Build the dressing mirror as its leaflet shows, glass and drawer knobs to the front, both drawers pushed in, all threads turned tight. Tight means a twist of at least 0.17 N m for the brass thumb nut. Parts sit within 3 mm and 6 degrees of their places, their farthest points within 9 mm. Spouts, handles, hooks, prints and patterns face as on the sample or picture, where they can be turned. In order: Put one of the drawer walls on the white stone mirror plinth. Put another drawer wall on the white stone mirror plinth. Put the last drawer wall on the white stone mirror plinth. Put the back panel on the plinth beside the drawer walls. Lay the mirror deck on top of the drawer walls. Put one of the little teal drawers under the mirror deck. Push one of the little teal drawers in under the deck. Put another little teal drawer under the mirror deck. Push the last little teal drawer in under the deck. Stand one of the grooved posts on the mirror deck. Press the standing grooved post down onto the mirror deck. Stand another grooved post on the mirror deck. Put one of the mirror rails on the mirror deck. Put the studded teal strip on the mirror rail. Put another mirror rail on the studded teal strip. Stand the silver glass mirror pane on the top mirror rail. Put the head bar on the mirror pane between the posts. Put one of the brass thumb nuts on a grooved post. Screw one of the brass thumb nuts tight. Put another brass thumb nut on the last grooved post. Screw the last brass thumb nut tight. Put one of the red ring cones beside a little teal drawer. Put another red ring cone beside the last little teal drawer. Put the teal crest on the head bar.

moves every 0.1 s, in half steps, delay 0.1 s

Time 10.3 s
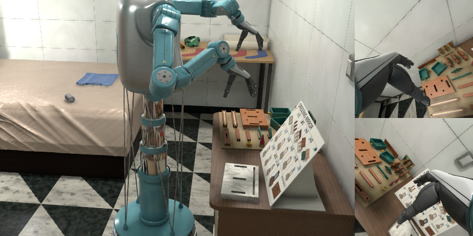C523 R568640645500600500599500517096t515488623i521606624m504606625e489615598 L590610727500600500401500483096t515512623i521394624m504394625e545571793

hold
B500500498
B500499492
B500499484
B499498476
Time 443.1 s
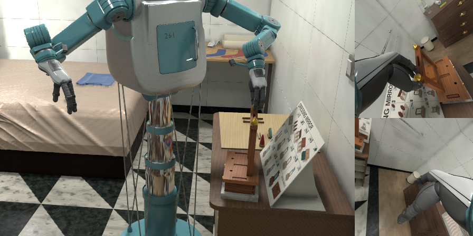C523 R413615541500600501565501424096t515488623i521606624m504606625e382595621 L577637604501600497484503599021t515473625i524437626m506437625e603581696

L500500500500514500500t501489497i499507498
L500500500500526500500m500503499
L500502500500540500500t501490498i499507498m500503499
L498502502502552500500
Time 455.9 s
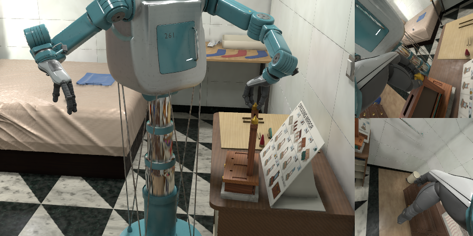C523 R413615541500600501565501424096t515488623i521606624m504606625e382595621 L576638604498600503569504428015t517469624i525437626m506442623e584571648

L500498500500510500500t499474490m499505498
L500498500500510500500
L500498502500510500500
L500500502500508500500
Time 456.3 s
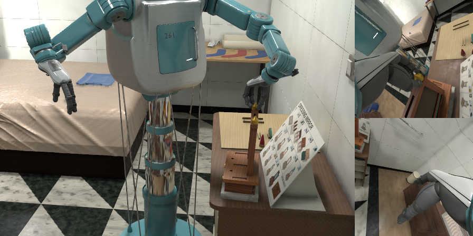C523 R413615541500600501565501424096t515488623i521606624m504606625e382595621 L576638604498600503565504424015t517469624i525437626m506442623e583571647

L500500500500508500500
L500500500500508500500
L500498500500508500500
L500498502500510500500
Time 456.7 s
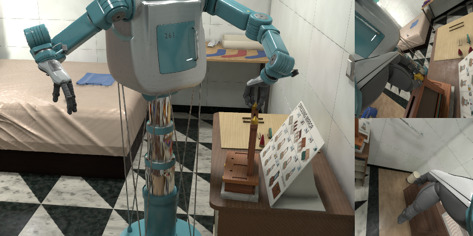C523 R413615541500600501565501424096t515488623i521606624m504606625e382595621 L576638604498600503560504420015t517469624i525437626m505442623e582571646

L500500502500510500500
L500500500500508500500
L500498500500508500500
L500498502500510500500
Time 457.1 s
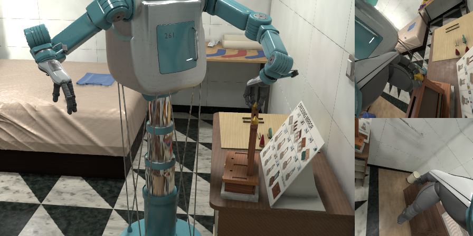C523 R413615541500600501565501424096t515488623i521606624m504606625e382595621 L576638604498600503556504417015t517469624i525437626m505442623e582570645

L500500502500510500500t498475491i496519493m501505498
L500500500500500500500
hold
hold
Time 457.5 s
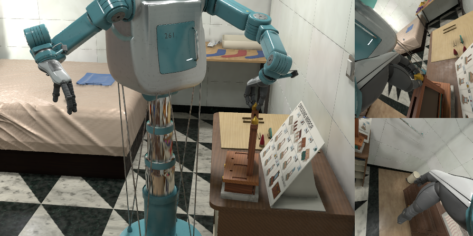C523 R413615541500600501565501424096t515488623i521606624m504606625e382595621 L576638604498600503554504416015t517470624i525437626m506441624e581570645

L500500502500500500500
hold
Lt498478492i497516494m500504498
L500500500500494500500t499490497i498507498m500502499
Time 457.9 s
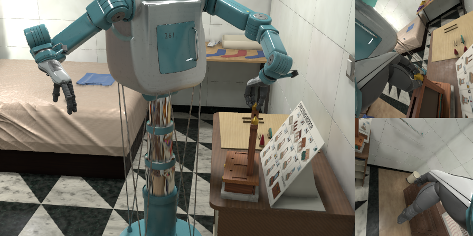C523 R413615541500600501565501424096t515488623i521606624m504606625e382595621 L576638604498600503554504416015t516470624i525437626m506441624e581570645

L502500502500482500500t500501500i500499500m500499500
L504498501500464500500t500501500i500499500m500499500
L507498503500446500500t500501500i500498500m500498500
L507500503500432500500t501501500i500498500m500498500
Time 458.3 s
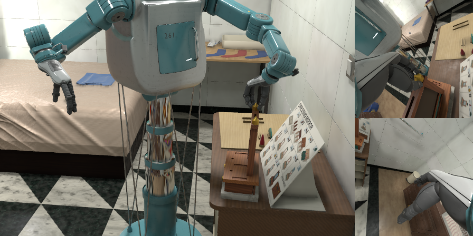C523 R413615541500600501565501424096t515488623i521606624m504606625e382595621 L577637604498600503569504428020t515473625i525436626m506440624e583571647

L505502503500426500500t501503500i500495500m500496500e547506557
L500500502500426500500t501504500i499495500m500492501
L500500502498430500500t500503500m500492501
L500500500498446500500t499501500m500495501
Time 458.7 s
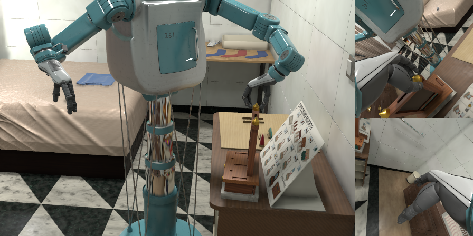C523 R413615541500600501565501424096t515488623i521606624m504606625e382595621 L577637604497600501596503472029t516476625i524431626m506433625e592572658

L500498500498466502500t499499500m500499501
L500500500500482502500i500500499
L500500500m500501500
hold
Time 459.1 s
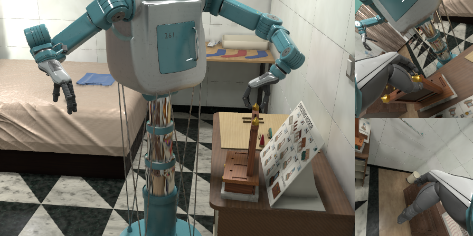C523 R413615541500600501565501424096t515488623i521606624m504606625e382595621 L577637604496600500600504495030t515476625i524431625m506431626e597574667

hold
L500500502500502500500t500497500i500501501m500502500
L501500504500504500500t500492500i500506501m500508500
L501502504t500494500i500511500m500510500
L500502502500502500500t500495500i500507500m500506500
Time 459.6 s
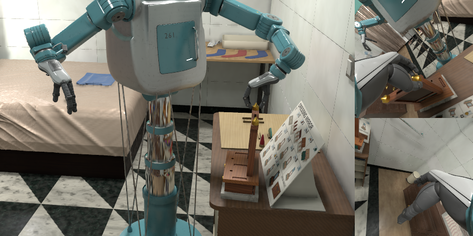C523 R413615541500600501565501424096t515488623i521606624m504606625e382595621 L578637605496600500600504493021t515472625i524436626m506436626e597574667

L500500502500504500500t500497499i500502499m500502499
L500500502500506500500t501485496i499504498m500506497
L502502500500510500500t502475491i498510496m499512494
L500500500500514500500t503469487i498513495m499516492
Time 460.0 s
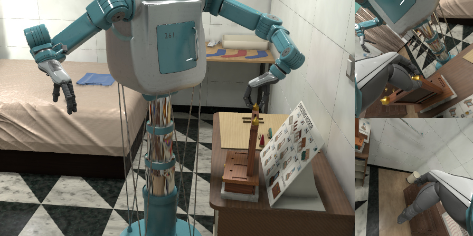C523 R413615541500600501565501424096t515488623i521606624m504606625e382595621 L578637605496600500599504490017t516469624i524440625m506436626e597574666

L500500500500520500500m499517492
L500500500500522500500t501478492i498509497m500515494
L500500498500524500500t500481493i498506498m500514494
L500500498500524498500
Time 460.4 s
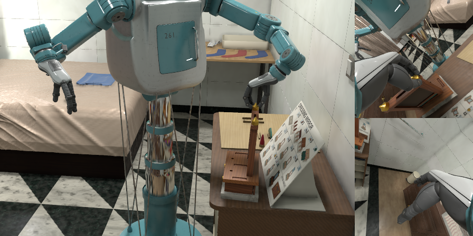C523 R413615541500600501565501424096t515488623i521606624m504606625e382595621 L578638605496600501597504476013t517467624i524442624m506436626e595574662

L500500498500524498500t498479492i499507497
L498500498500524500500t497477491i499509497m499515494e487490476
L500500498500518500500t497474489i498510496m499516493
L500500498500512500500t497473489i498511496m500517492
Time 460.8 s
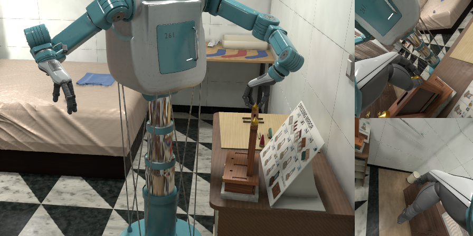C523 R413615541500600501565501424096t515488623i521606624m504606625e382595621 L577638605497600501591504459012t519466624i524443624m505436626e592573658

L500500498500508500500t496474489i498510496m500518492
L500500498500508500500
L500500498500508500500t495476490i498509497
L500500498500508500500
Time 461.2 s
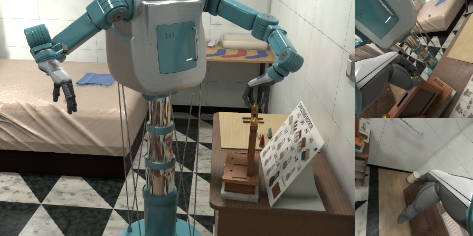C523 R413615541500600501565501424096t515488623i521606624m504606625e382595621 L578638605497600502588504454010t520465623i523444624m505436626e590572656

L500500498500508500500t494479491i499506498
L500500498500508500500t493480492m501518492
L498500498500510500500m501517492
L498500498500510500500t492481492i499505498
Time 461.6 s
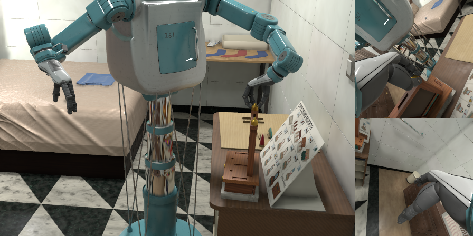C523 R413615541500600501565501424096t515488623i521606624m504606625e382595621 L578637605497600502586504449009t519464623i524444624m505436626e589572654

L500500498500508500500t492483493i499502499
L500500498500508500500m500517492
L500500498500516500500t491484494
L498500498500520500500
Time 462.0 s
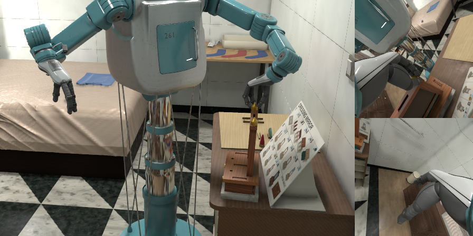C523 R414615541500600501565501424096t515488623i521606624m504606625e382595621 L578637605497600502582503443008t519464623i523445623m506436626e588572653

L497500497500518500500
L500502498500512500500t490485493
L499504496500510500500t502484494i499504499m499513496
L497504497500508500500
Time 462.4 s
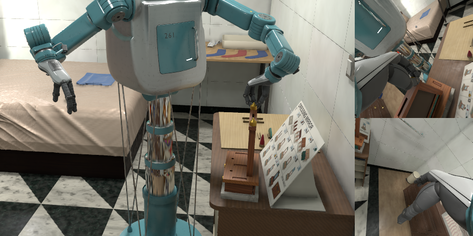C523 R413615541500600501565500424096t515488623i521606624m504606625e382595621 L578637605497600503574504433001t515460622i522448622m507439624e586571650

L497502497500508500500
L499504496500508500500t500489496i500504499
L499504494500514500500t499494497i500504499m500505498
L499504494498520500500t498498499i500503499m500503499
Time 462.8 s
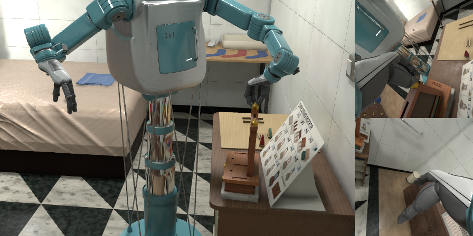C523 R413615542500600501565500424096t515488623i521606624m504606625e382595621 L577637605497600503570504429000t518454621i523445624m506446623e585571649

L499504494500524498500t498501501i500502500m500501501
L499506494500524498500t497504502i500501500m500500501
L497506495500524500500t497505502i500501500m500499501
L497506495500524500500t496506502i499501500
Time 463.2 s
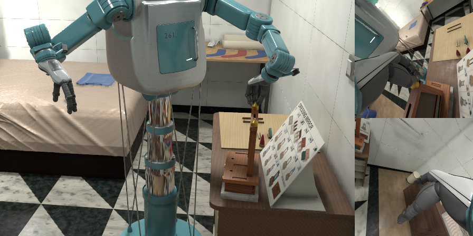C523 R413614542500600501565500424096t515488623i521606624m504606625e382595621 L577637605498600503557503418000t519454621i524444625m506446623e583571647

L499506494500526500500t496507502m500498501
L497506495500526500500i500501500
L497506495500524500500t496508503
L497506495500524500500m501498502
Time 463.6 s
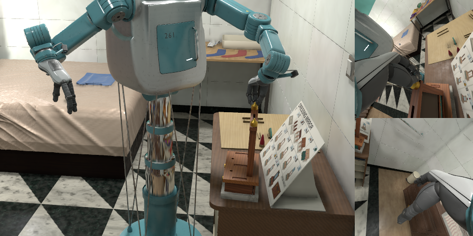C523 R413615542500600501565500424096t515488623i521606624m504606625e382595621 L577637605498600503540504408000t519454621i524443626m506446623e580570644

L497506495500526500500t496509503e490492490
L497506495500526500500
L497506495500524500500
L497506495500524500500t496509502i499499499m500496501
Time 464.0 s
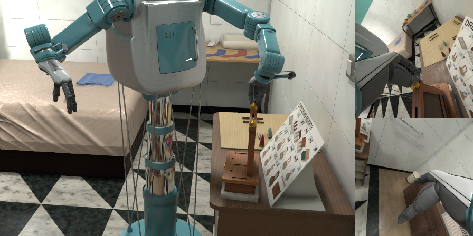C523 R413614542500600501565500424096t515488623i521606624m504606625e382595621 L577637605499600504525504403000t519454622i524443626m507445625e580569643

L497506495500522500500t496513503i500499500
L497504495500516500500t495515504i500499500
Lt495517504
Lt495519505
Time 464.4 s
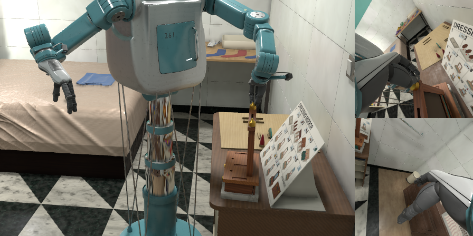C523 R413614542500600501565500424096t515488623i521606624m504606625e382595621 L577637604499600504512504401000t517454621i524442625m506442625e579568642

L500500498t495521505
Lt495522505
Lt495523504
Lt495523504
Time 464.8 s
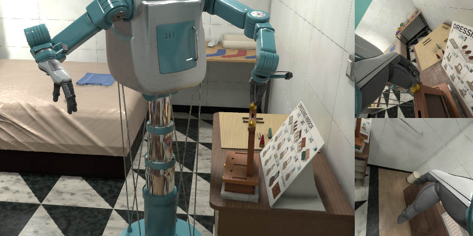C523 R413614542500600501565500424096t515488623i521606624m504606625e382595621 L578636605499600504512504401002t516459622i524442625m506442625e580568643

Lt496523504
Lt496523504
Lt496524504
hold
Lt496524503
L496506493t495525503
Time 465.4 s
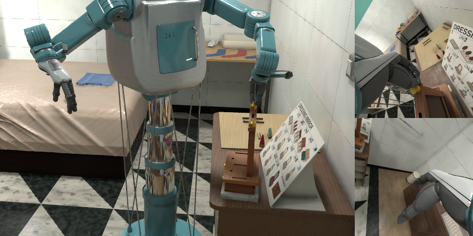C523 R413614542500600501565500424096t515488623i521606624m504606625e382595621 L578636605500600504512504401005t516462624i524442625m506442625e580568643

L496498493
L496490493t495525503
L497484495
L497480497
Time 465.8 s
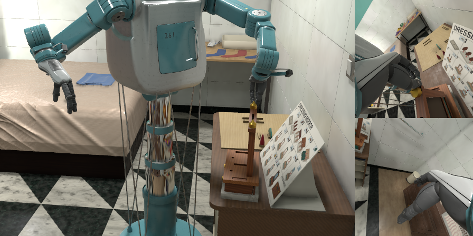C523 R413615542500600501565500424096t515488623i521606624m504606625e382595621 L578633605500600504512504401013t514470626i524442625m506442625e581567643

L500478498t498514501e508480500
L500478500t499507500e508476500
L500478500t501495499e506478499
L500484502t502489499
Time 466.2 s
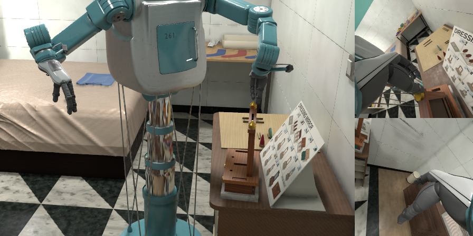C523 R413615541500600501565501424096t515488623i521606624m504606625e382595621 L577629605500600504512504401027t512484627i524442625m506442625e582563644

Lt502485498
Lt502487498
hold
hold
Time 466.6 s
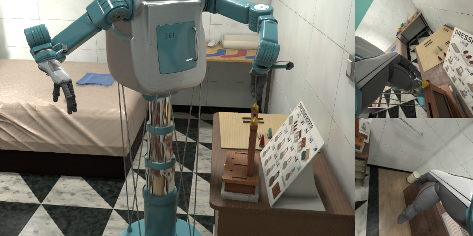C523 R413615541500600501565501424096t515488623i521606624m504606625e382595621 L578628605499600504512504401011t515468625i524442625m506442625e583562644

L500500498500488500500t500503500i500495500m500495500
L500500498500472500500t500509500i500490500m500489500
L499502496500448500500t500511500i500488500m500488500
L501504494500428500500i500492500
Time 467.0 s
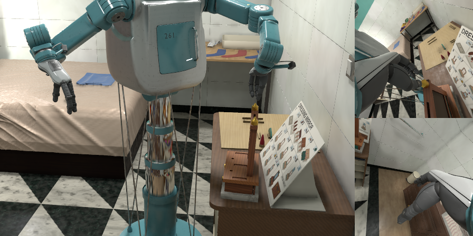C523 R413615541500600501565501424096t515488623i521606624m504606625e382595621 L577628605499600504525504403022t515471625i524435625m506435625e583562644

L503506493500416500500
L503506493500414500500e530508532
L501508496500412500500
L501510496500412500500
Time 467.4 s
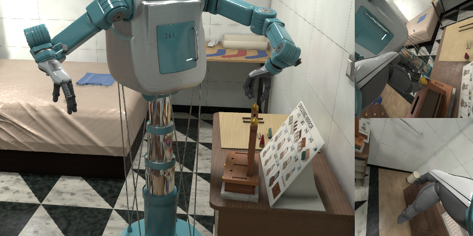C523 R413615541500600501565501424096t515488623i521606624m504606625e382595621 L577629603497600503576504435033t515477624i524429625m506429625e587565649

L502512498500414500500
L500512500500420500500e546510572
L500510500500438500500e535502558
L500510502500460500500
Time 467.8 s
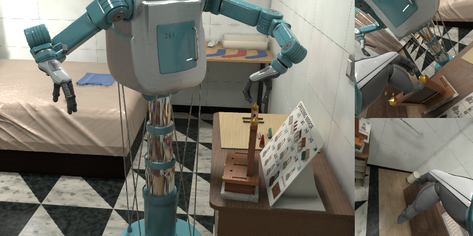C523 R414615541500600501565501424096t515488623i521606624m504606625e382595621 L578631603497600501599503490033t515477624i524429625m506429625e596568662

L500514500500482500500
L500520500
L500524500
L500522500
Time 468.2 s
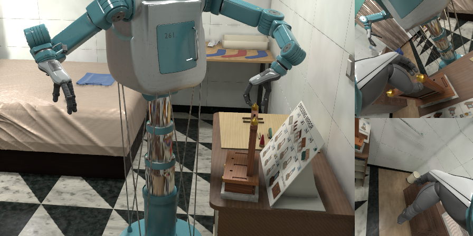C523 R413615541500600501565501424096t515488623i521606624m504606625e382595621 L578635603497600501600503503033t515477624i524429625m506429625e599569667

L500514500
hold
hold
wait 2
L497500505t500493500i500505500m500505500
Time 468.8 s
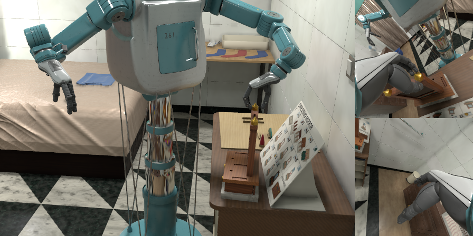C523 R413615541500600501565501424096t515488623i521606624m504606625e382595621 L578637603497600501600503503033t515477624i524429625m506429625e598571666

L495500507t500488500i500511500m500511500
L497502505500502500500i500511500m500512500
L500502502500504500500t501493498i499503499m500502499
L500502500500504500500t502482493i498506497m499504496
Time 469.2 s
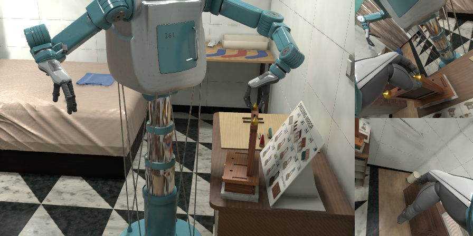C523 R413615541500600501565501424096t515488623i521606624m504606625e382595621 L577637603497600500600503502019t514471625i525437626m507437626e598571667

L500502500500506500500t504471488i497511495m499509494
L500500500500510500500t503476491i498512496m499510496
L500498500500516500500i498514495m500511496
L500498500500520500500
